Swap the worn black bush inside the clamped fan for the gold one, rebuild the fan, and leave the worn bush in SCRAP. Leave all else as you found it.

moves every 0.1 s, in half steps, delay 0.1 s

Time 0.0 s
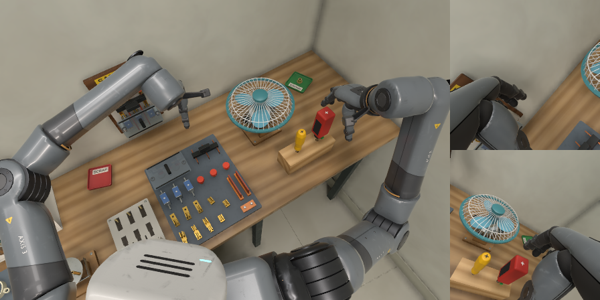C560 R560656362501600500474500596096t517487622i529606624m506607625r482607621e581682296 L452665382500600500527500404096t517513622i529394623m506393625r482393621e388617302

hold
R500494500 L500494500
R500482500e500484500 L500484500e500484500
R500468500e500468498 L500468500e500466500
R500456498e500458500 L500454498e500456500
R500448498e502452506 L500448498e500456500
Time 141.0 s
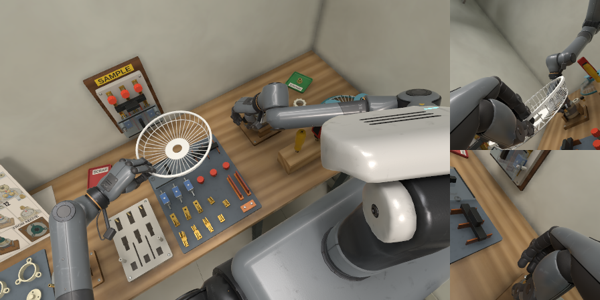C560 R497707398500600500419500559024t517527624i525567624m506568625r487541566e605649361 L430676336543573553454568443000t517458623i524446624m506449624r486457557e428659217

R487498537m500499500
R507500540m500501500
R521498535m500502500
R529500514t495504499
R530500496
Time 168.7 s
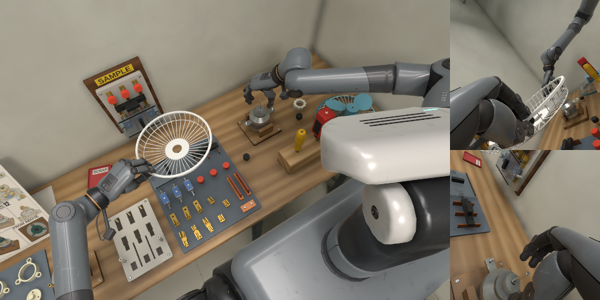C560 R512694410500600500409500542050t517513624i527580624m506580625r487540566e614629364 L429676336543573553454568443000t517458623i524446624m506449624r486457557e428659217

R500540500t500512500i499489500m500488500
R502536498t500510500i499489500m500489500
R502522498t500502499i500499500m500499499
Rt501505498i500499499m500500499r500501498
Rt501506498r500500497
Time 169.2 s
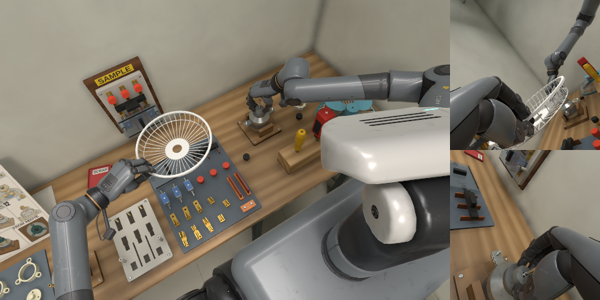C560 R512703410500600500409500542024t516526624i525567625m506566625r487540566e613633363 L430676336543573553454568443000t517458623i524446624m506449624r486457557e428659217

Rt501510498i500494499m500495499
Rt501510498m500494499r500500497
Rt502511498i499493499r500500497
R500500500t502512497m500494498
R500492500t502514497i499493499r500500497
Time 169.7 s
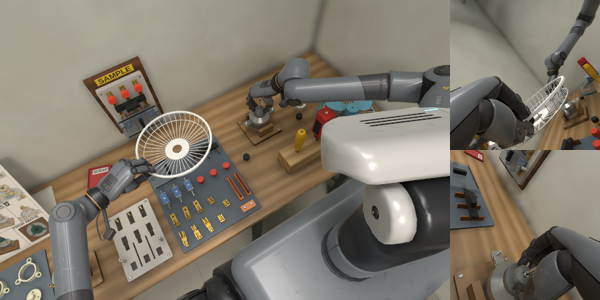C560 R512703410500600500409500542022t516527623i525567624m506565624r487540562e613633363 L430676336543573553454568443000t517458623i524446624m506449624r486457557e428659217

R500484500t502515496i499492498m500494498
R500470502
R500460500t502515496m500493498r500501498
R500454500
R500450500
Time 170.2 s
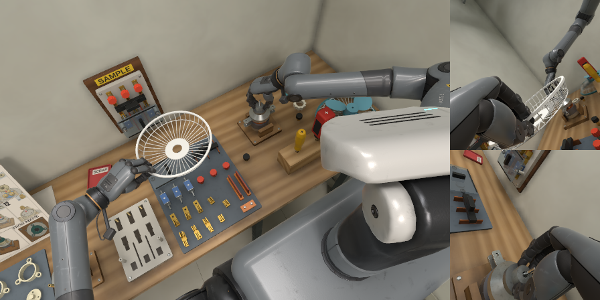C560 R512697410500600500409500542022t516528623i525567625m506565624r487541559e614630364 L430676336543573553454568443000t517458623i524446624m506449624r486457557e428659217

R500446500r500501499
R500446500e502466504
R500444500
R500444500
R498446500
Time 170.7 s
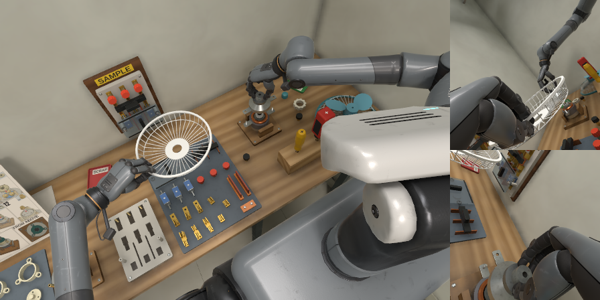C560 R512683411500600500409500542022t516528623i525567625m506565624r487542557e615623364 L429676336543573553454568443000t517458623i524446624m506449624r486457557e428659217

R496450502
R487462513
R476480524
R461508539
R448532550
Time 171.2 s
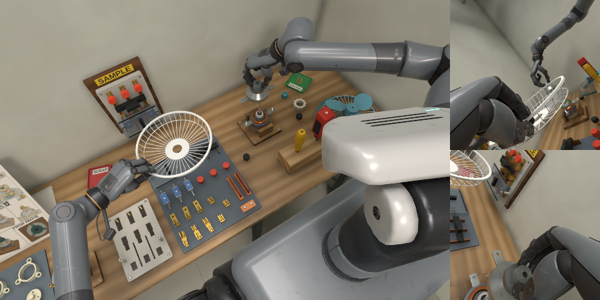C560 R509672413500600500409500542022t516528623i525567625m506565624r487542557e612620366 L430676335543573553454568443000t517458623i524446624m506449624r486457557e428659217

R442548557
R442558557
R444566552
R450572548
R457576541
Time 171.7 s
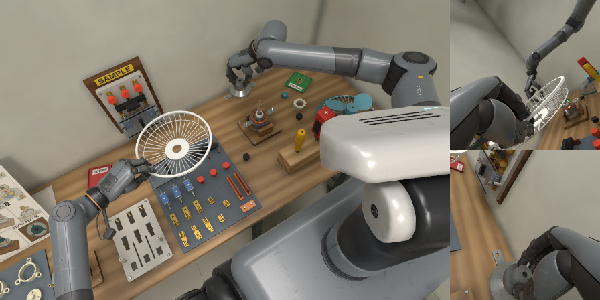C560 R494686428500600499409501542022t516528623i525567625m506565624r487542557e592632373 L429676336543573553454568443000t517458623i524446624m506449624r486457557e428659217

R465580535
R474584526e440530497
R483584519e447530494
R491572511e461528491
R496560502502500500500
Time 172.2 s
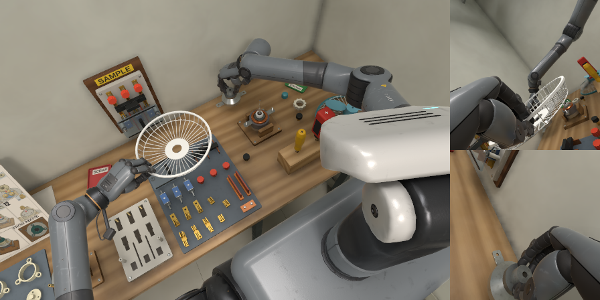C560 R485708437500600499409501542022t516528623i525567625m506565624r487542557e574641373 L429676336543573553454568443000t517458623i524446624m506449624r486457557e428659217

R500544502
R502532500
R502516500
R502504500
hold
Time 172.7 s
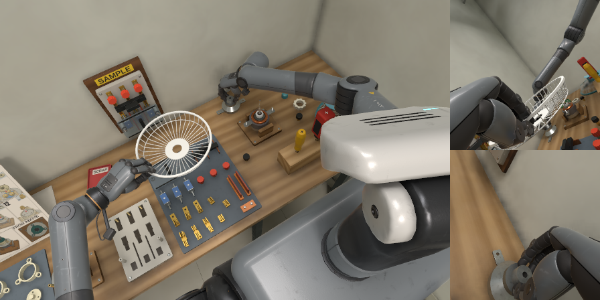C560 R485720438500600500409500542021t516528623i525567625m506565624r487542557e569645371 L429676336543573553454568443000t517458623i524446624m506449624r486457557e428659217

hold
R500504500t502511498i500494499m500495498r500501500
Rt501504499i500498499m500498499r500501500
Rt500499500i500501500m500501500r500499500
Ri500502500m500502500r500499500
Rt500499500i500502500m500502500
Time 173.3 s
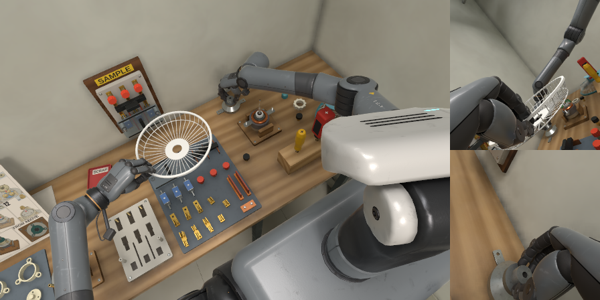C560 R485720438500600500409500542023t517526624i525567624m506565624r486543557e569646371 L430676335543573553454568443000t517458623i524446624m506449624r486457557e428659217

R502500500t500498500i500503500m500503500
R502484500t500494500i501507500m500506500r500500502
R502464500t500489500i501513500m500511500r500499505
R506452500t500488500i501512500m500512500r500499505
R514454501i501507500m500509500r500499506
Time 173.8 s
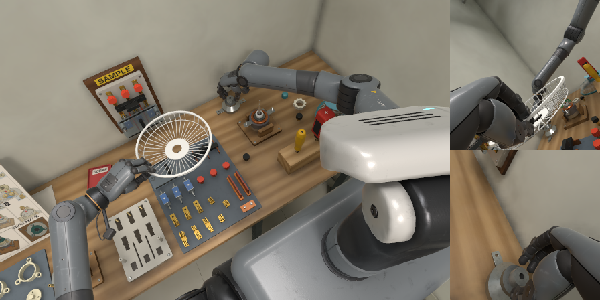C560 R485716438500600500409500542037t517520624i526575624m506573624r487541559e571644371 L429676336543573553454568443000t517458623i524446624m506449624r486457557e428659217

R540460505t500496500r500499505
R567466509
R583474510r500500502e572476500
R587478507
R578482496
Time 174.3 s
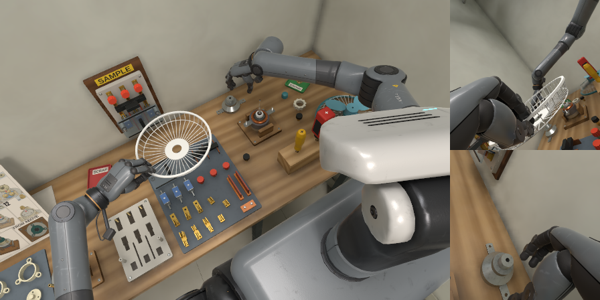C560 R498706439500600501409500542053t516512624i527582624m506581624r487540566e585639372 L429676336543573553454568443000t517458623i524446624m506449624r486457557e428659217

R561484483
R546484466
R530482450498500500500
R515482435
R502482424
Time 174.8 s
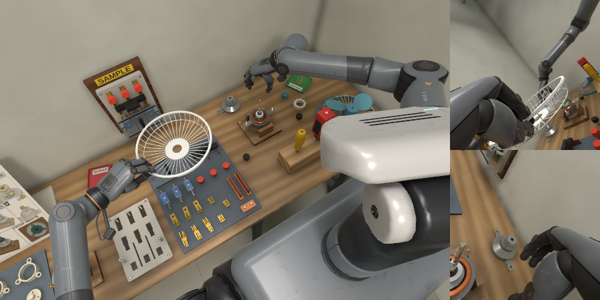C560 R514701433500600501409500542053t516512624i527582624m506581624r487540566e603634368 L429676336543573553454568443000t517458623i524446624m506449624r486457557e428659217

R494486418
R490494421
R491508438
R495520462
R499516484
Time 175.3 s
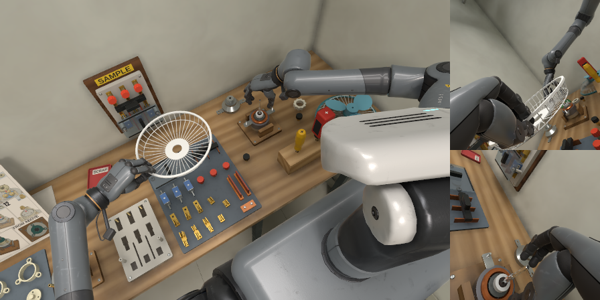C560 R512698412500600500409500542053t516512624i527582624m506581624r487540566e613632364 L429676335543573553454568443000t517458623i524446624m506449624r486457557e428659217

hold
hold
R500500498
hold
R500502500t500503500i500497500m500497500
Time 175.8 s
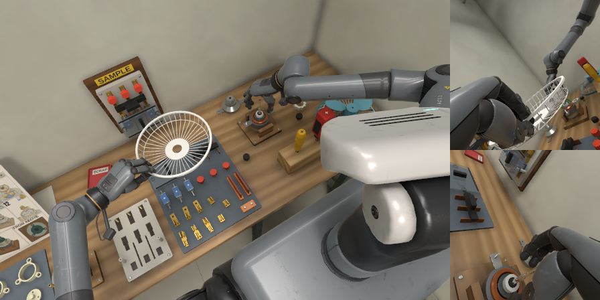C560 R512701410500600500409500542053t516512624i527582624m506581624r487540566e613633363 L429676336543573553454568443000t517458623i524446624m506449624r486457557e428659217

R500518502t500508500i499491500m500492500
R500536500t500512500i499488500m500488500
R500542498t500511500i499489500m500488500
R500536500t500511500i499490500m500490500
R500520500t500503500i500496500m500495500
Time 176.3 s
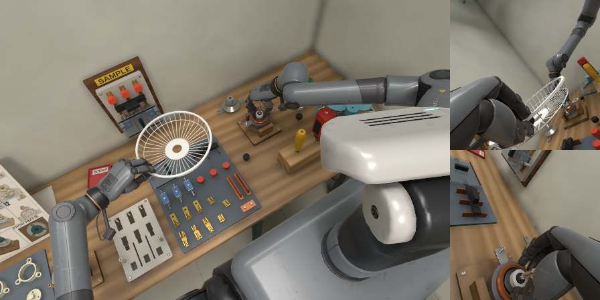C560 R512708410501600500409501542029t517524624i526569624m506569625r487540566e612636363 L429676336543573553454568443000t517458623i524446624m506449624r486457557e428659217

Rt500504500i500496500m500497500
Rt501502499i500500499m500499500
Rt501506498i500498499m500498499r500500498
Rt501510497i500497499m500496498r500500497
Rt500509498
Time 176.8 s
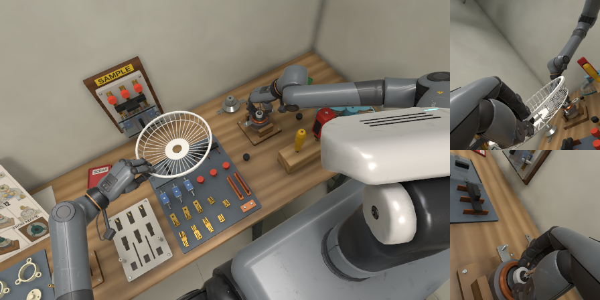C560 R512710410500600500409500542022t517527623i525566624m506565624r487540565e611638363 L429676336543573553454568443000t517458623i524446624m506449624r486457557e428659217

Ri500495499m500495498r500500497
Rr500500497
Rt501509498
Rr500500497
R500498500
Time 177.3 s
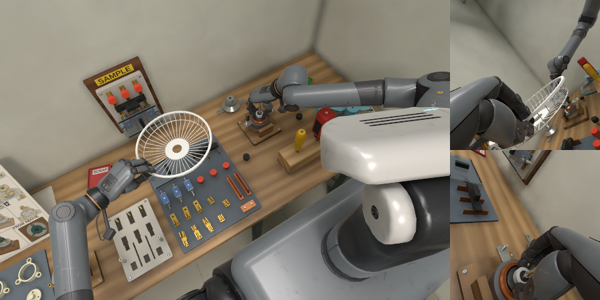C560 R512709410500600500409500542020t517528623i525565624m506565624r487540561e611638363 L429676336543573553454568443000t517458623i524446624m506449624r486457557e428659217

hold
Rr500501498
hold
R500496500
R500486500t500509498r500501499e502486504
R500474500
